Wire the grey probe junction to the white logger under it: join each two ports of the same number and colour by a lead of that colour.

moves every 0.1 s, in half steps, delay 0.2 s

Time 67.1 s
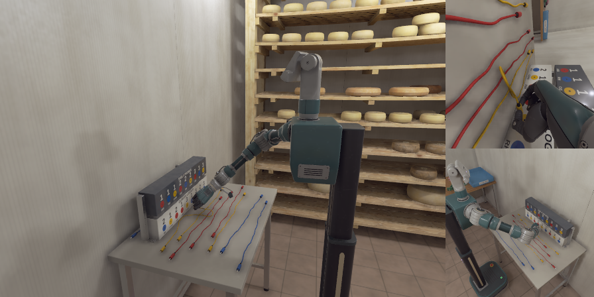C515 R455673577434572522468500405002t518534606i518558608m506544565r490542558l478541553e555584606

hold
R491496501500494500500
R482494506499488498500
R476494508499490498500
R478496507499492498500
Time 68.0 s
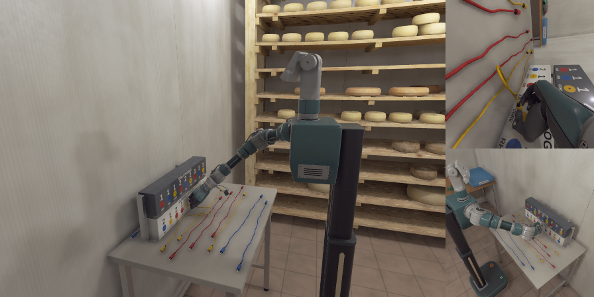C515 R450672579434573516476500403002t518534606i518558608m506544565r490542558l478541553e548582604

R493498500
R494498499
R497498500
hold
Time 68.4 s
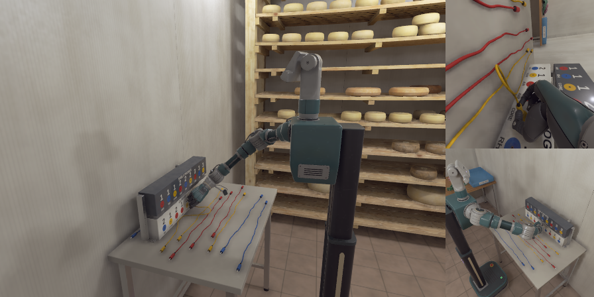C515 R448672579434573516476499403002t518534606i518558608m506544565r490542558l478541553e547582603

hold
hold
Rt500507497i501494497
R499498498t501513494i502489494
Rt501516492i503486492m500500499r500500499l500500499
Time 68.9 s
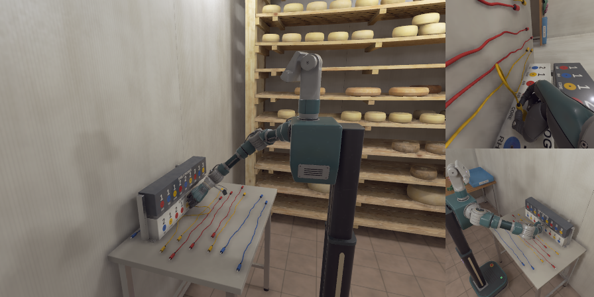C515 R448672579434573516476500403002t518534606i518558608m506544565r490542558l478541553e547582603

R497496500m500500498r500501498
R496496501t502519489i504483489
Rt502522486i504480486l500501499
R493498500t503525483i505478484
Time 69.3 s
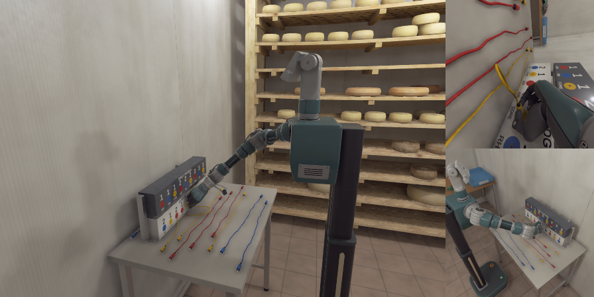C515 R447672579434573516475500403002t518534607i518558608m506544564r490542557l478541552e546582603

R491498501t503527480i506476481r500500499
R490498503t504530477i506474478m500501499
R493498500t504531476i506473477
R493496500
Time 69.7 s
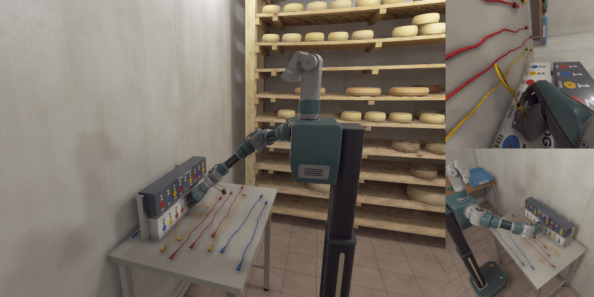C515 R446672580434573516476500403002t518534607i519558608m506544563r490543556l478542551e546582602

hold
hold
R491498501
R491498504
R490498503
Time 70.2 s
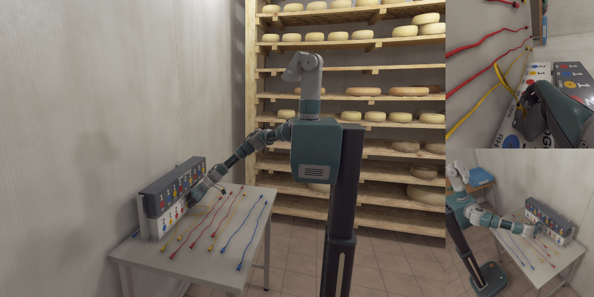C515 R446672580434573516476500403002t518535607i519558608m506545563r490543556l478542551e545582602

R488496504
R486496505
hold
R486498505
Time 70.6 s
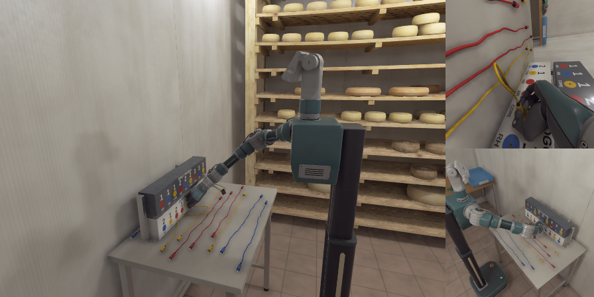C515 R446672580434573516476500403002t519535607i519559608m506545563r490543556l478542551e545582602

R490498503
hold
hold
R488496504
R485496506
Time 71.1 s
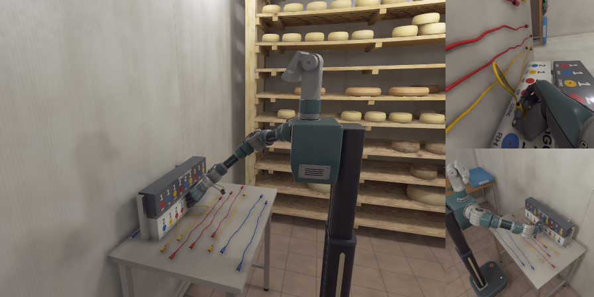C515 R445672581433573516476500403001t519536607i519559608m506545563r490543556l478542551e544583601

R485496506
hold
R491498501
R499498498t502524483i505477484
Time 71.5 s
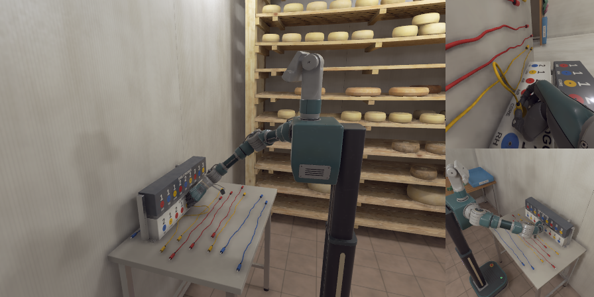C515 R445671581433573516476500403001t519536607i519559608m506545563r490543556l478542551e544583601

R500498497t500509495i501491496
Rt500499500i500501500
Rt500499500
Rt500498500i500503500
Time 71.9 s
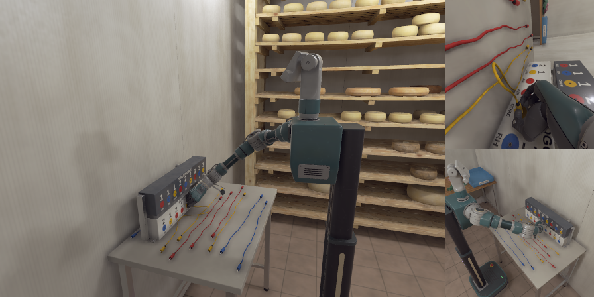C515 R445672580433573516476500403002t519535607i518558608m506545563r490543556l478542551e544583602

Rt500497500i500503500
Rt500496500i500504500
Ri500502500
R500496497t500497500i500502500m500500501r500500501
R503492498t499495500i499504500m500499505r500497503l500500503
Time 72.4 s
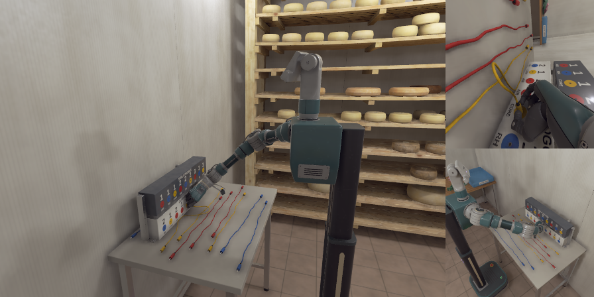C515 R445672580433573516476500403006t519533607i518561608m506545563r490543556l478542551e544583602

R509486496t499496500m500499506r500498506l501498506
R519478491502504499500m500500506r500499504l501496507
R532472486500506500500m500500506r500500503l501498506
R549468482500516500500m500499505r500500502l500499503
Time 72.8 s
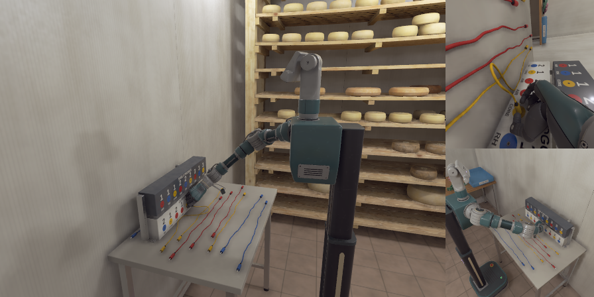C515 R445671580433573517476500403012t519528607i518565608m506545565r490541558l478542552e545581603

R562472480500524500500t499501499m500499504r500500502
R564478486500532500500r500500502
R563486501500538500500r500500502
R551492529502540499500r500500502
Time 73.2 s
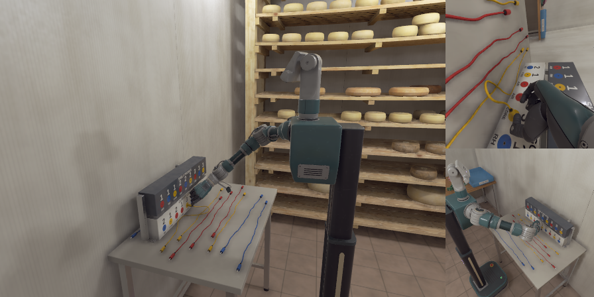C515 R454664578435573524465500406014t518526607i518567608m506544573r490541563l479539559e555577609

R540498555502540499500r500500502e553512508
R531504569501540502500e544508505
R527506574501540502500e537510503
R527506577501540502500
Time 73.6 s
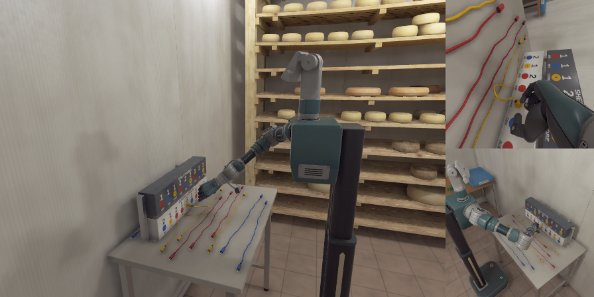C515 R466663584445573541440500420013t517527606i518567608m506544574r490541565l479539559e569580612

R528504576500538500500
R528504576502540499500
R527504577503540500500
R527506574501540502500
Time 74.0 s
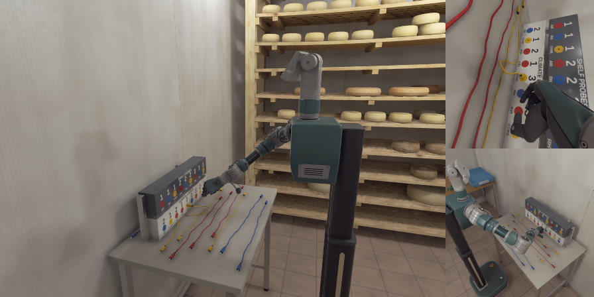C515 R472664601459573555420500440013t517527606i518567608m506544574r490540566l479539559e575581612

R528506576501540502500
R528504576500540500500
R529504578502540499500
R528504576503540500500e494502499
